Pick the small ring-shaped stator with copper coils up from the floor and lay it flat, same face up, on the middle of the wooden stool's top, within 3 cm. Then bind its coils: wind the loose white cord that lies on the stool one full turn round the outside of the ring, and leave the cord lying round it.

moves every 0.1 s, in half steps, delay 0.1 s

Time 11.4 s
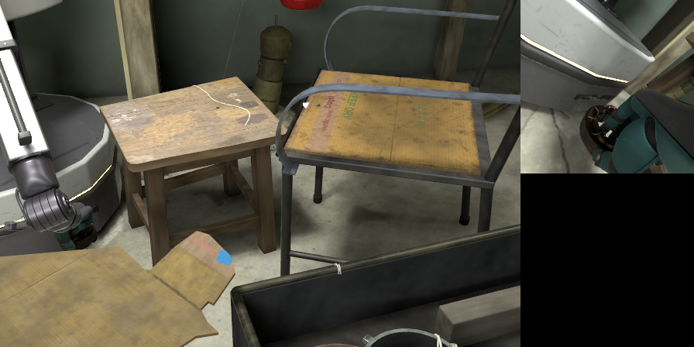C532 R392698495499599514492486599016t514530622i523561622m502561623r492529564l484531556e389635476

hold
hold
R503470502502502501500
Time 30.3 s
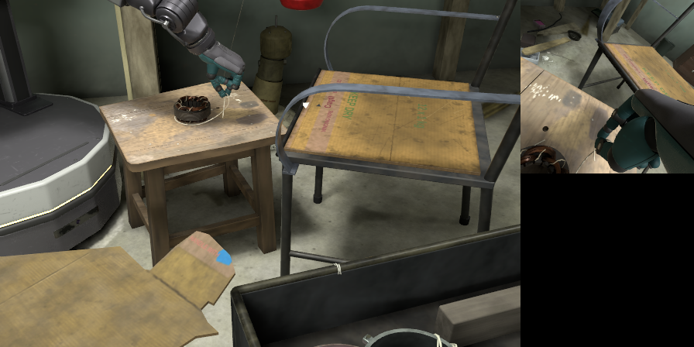C532 R480628544488599509596509525000t518543620i521554620m505529574r492526570l483529563e437566533

R477518567514482525500
R472514554512474525500
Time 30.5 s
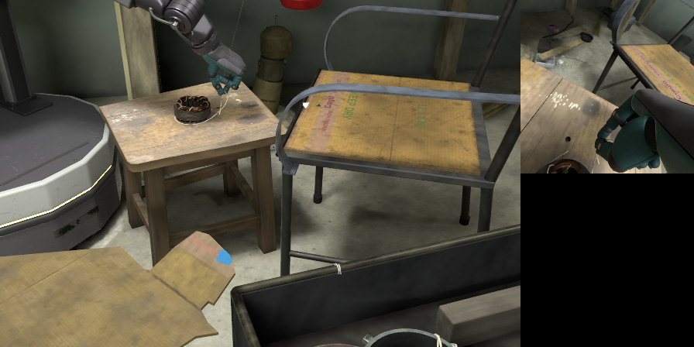C532 R478631552479597514594516530000t518543620i521554620m505529574r492526570l483529563e440568538

R464510545508470523500
R455510540505470521500
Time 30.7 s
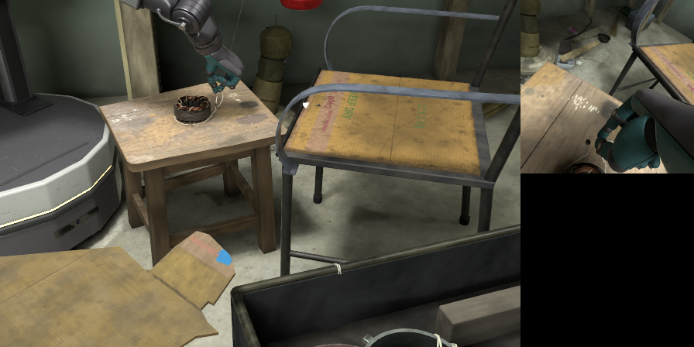C532 R473632559467593514587524543000t518543620i521554620m505529574r492526570l483529563e444569541

R452508530503470517500
R455508522502474514500
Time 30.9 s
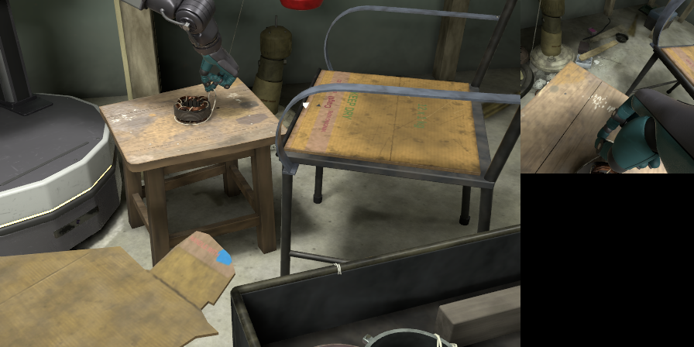C532 R467633563460591511580529552000t518543620i521554620m505529574r492526570l483529563e445570543

R469514513503482509500
R484524506501490506500
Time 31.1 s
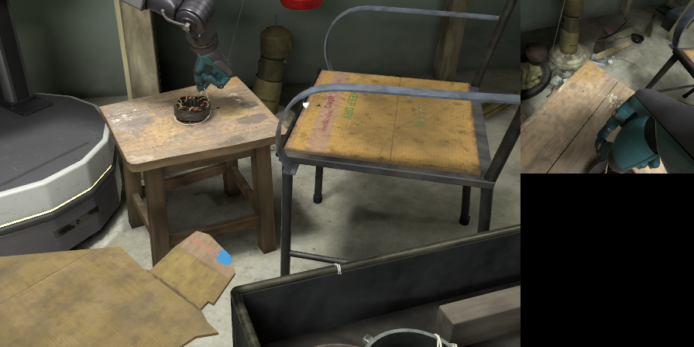C532 R463635564456589509575531558000t518543620i521554620m505529574r492526570l483529563e444572544

R499526502500498503500
R509520501502502501500
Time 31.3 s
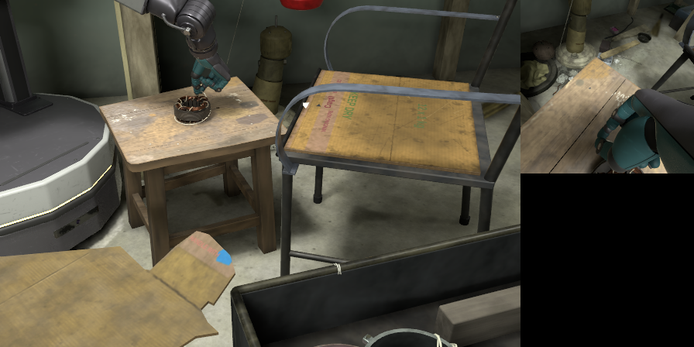C532 R463637565455589508574532559000t518543620i521554620m505529574r492526570l483529563e445573545

R510510500
R503504500500502500500
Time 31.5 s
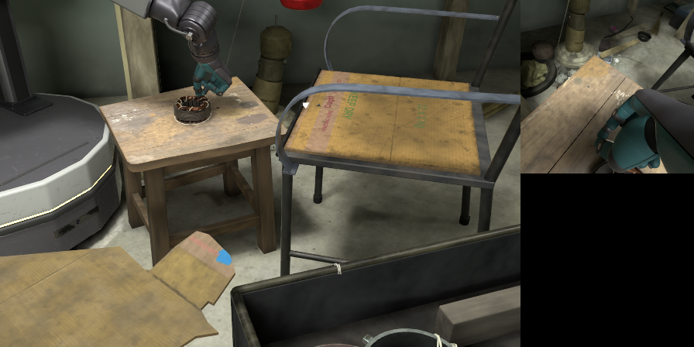C532 R464639565455589509574532559000t518543620i521554620m505529574r492526570l483529563e446576544

hold
hold
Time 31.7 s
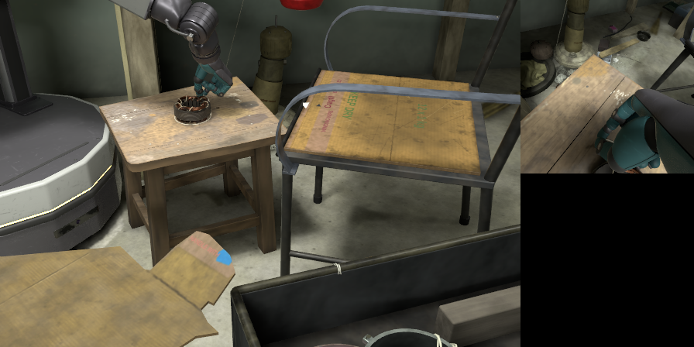C532 R464639565455589509575532558000t518543620i521554620m505529574r492526570l483529563e446576545

R500488497
R497476498
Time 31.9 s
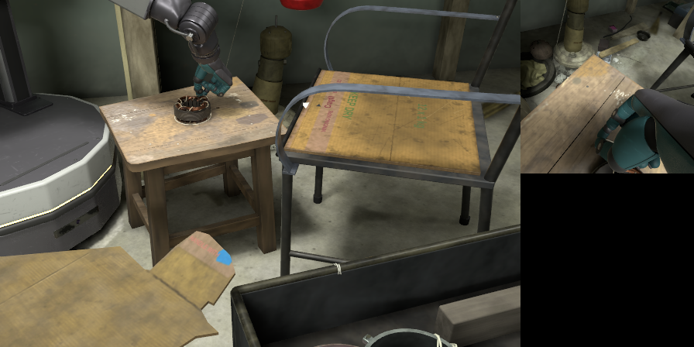C532 R464638565455589509575532558000t518543620i521554620m505529574r492526570l483529563e446575545

R494470498
R491470496
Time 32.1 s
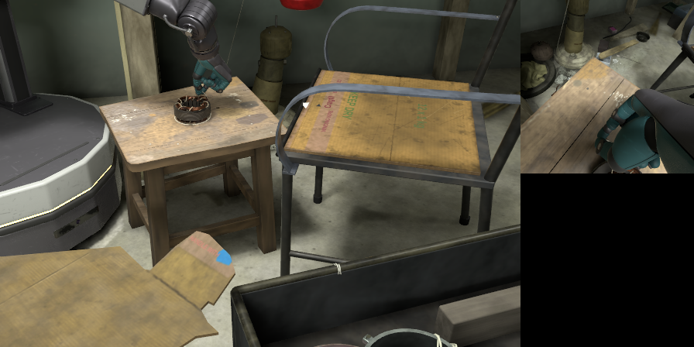C532 R464636565455589509575532558000t518543620i521554620m505529574r492526570l483529563e445574545

R488478496
R487488498
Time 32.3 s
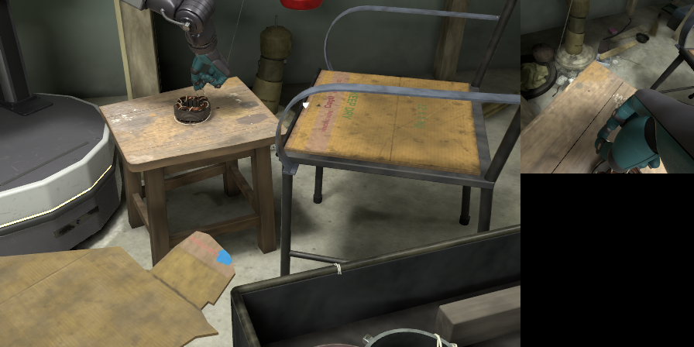C532 R462632564455589509575532558000t518543620i521554620m505529574r492526570l483529563e443570544

R494494498
R498498499
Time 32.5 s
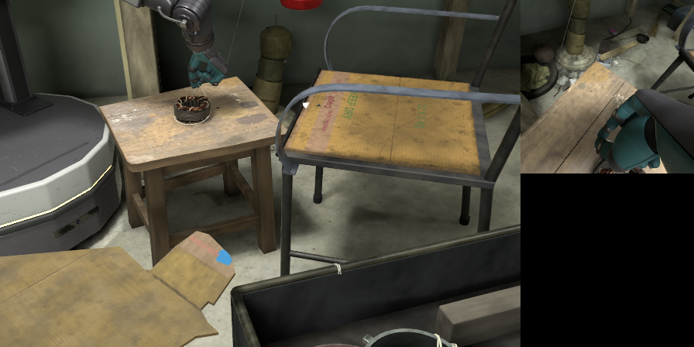C532 R461632564455589509575532558000t518543620i521554620m505529574r492526570l483529563e442569544

hold
hold
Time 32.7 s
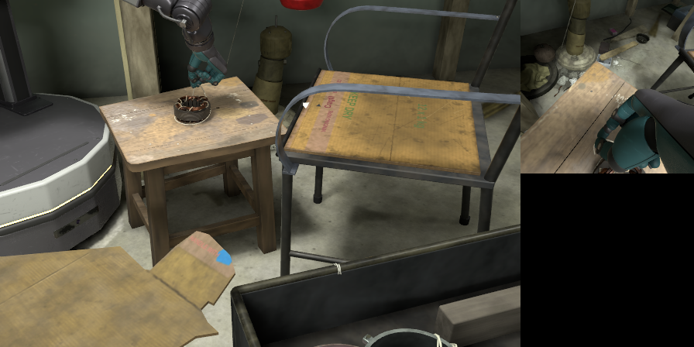C532 R461632564455589509575532558000t518543620i521554620m505529574r492526570l483529563e442569544

R500500497507490505500
R500500497512480511500
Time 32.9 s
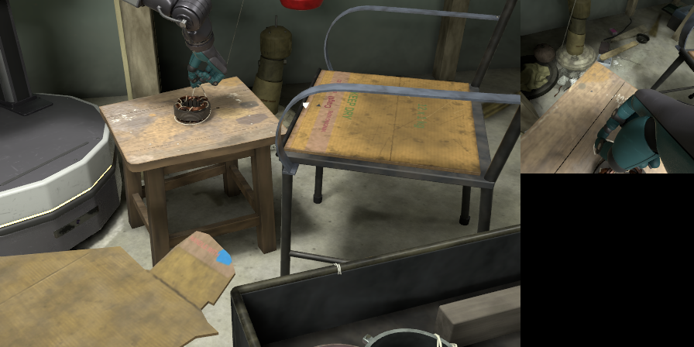C532 R461632564454589509574532559000t518543620i521554620m505529574r492526570l483529563e442569544

R502500497516478516500
R504500498516480519500
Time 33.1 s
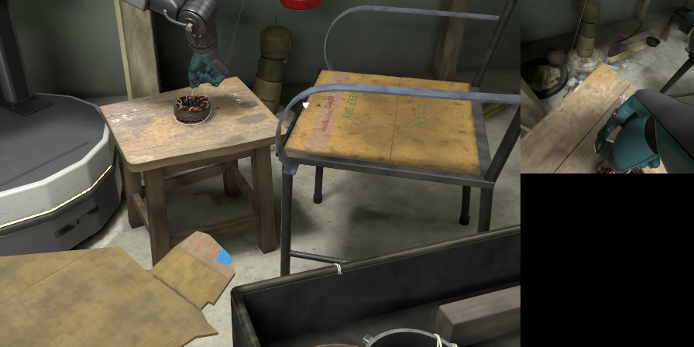C532 R461632564450586510567532567000t518543620i521554620m505529574r492526570l483529563e446570543

R501502498516482523500
R501504498514484522500
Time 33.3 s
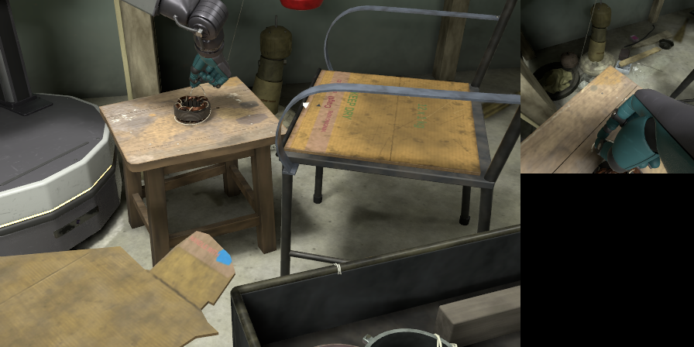C532 R461632564443581511560532573000t518543620i521554620m505529574r492526570l483529563e451573541

R504512501510488514500
R507520505503494507500
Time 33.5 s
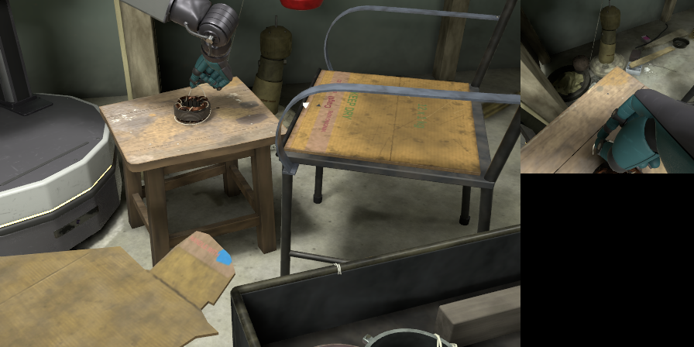C532 R461632564436576511553533578000t518543620i521554620m505529574r492526570l483529563e457576539

R508524506498498499500
R512524504495500494500
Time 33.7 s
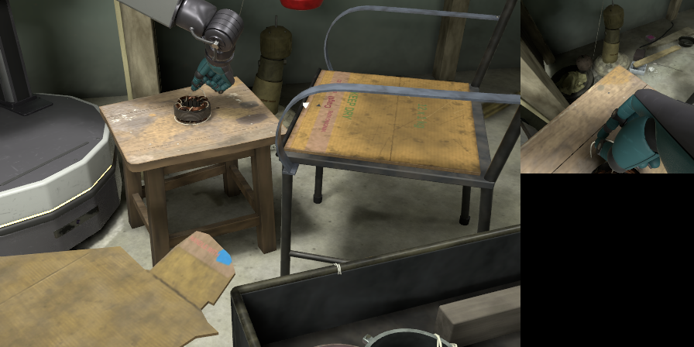C532 R462635565435576510551534579000t518543620i521554620m505529574r492526570l483529563e460579540

R512520501493502493500
R510514500495504494500
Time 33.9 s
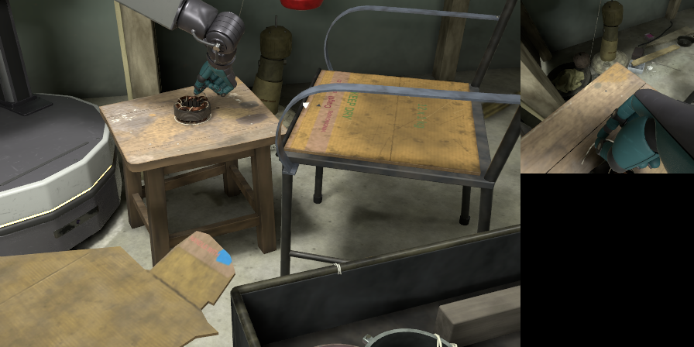C532 R463637565437577508552534578000t518543620i521554620m505529574r492526570l483529563e460580540

R506506499497504493500
hold
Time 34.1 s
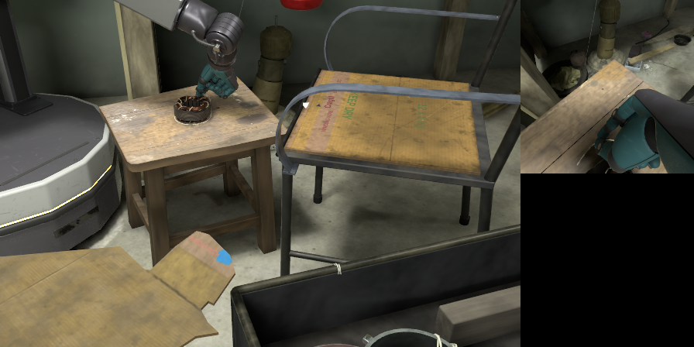C532 R464639565439579508555534576000t518543620i521554620m505529574r492526570l483529563e459581541

R500498500500500500500
R500500500
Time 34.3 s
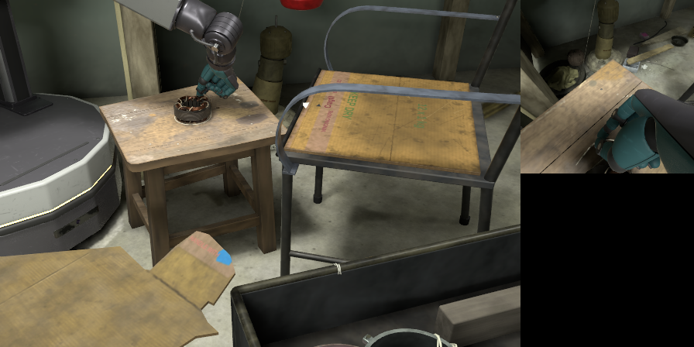C532 R464639565440579508555534576000t518543620i521554620m505529574r492526570l483529563e459580541

Rt499495502i500503501
Ri500513503
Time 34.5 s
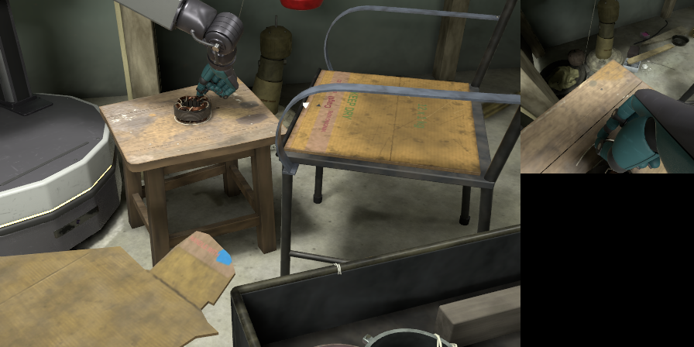C532 R464639565439579508555534576000t518543621i521554620m505529574r492526570l483529563e459581541

hold
hold
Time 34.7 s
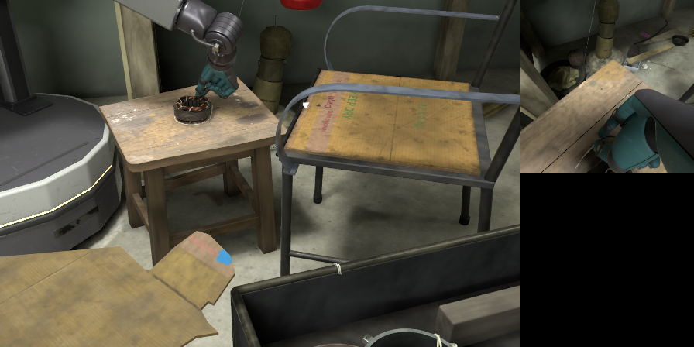C532 R464639565439579508555534576000t518540622i521561622m505529574r492526570l483529563e459581541

hold
hold
Ri500501500
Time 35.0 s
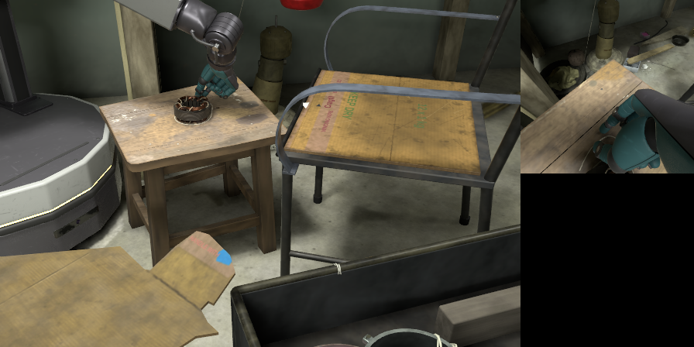C532 R464639565439579508555534576000t518538622i521567623m505529574r492526570l483529563e459581541

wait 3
R500478503t497493500i503496500m500505520r500503506l499503506
R501456506498502496500t497490500i503499500m500536548
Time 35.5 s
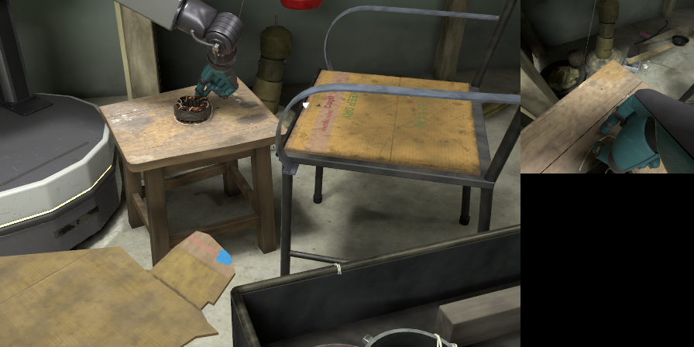C532 R464639565439579508555534576000t518538622i521568623m505529574r492526570l483529563e459581541

R501440506492506490500t498488500i502504500m500539544
R504430505488508482500t499488500i500508500m501531523l500501502
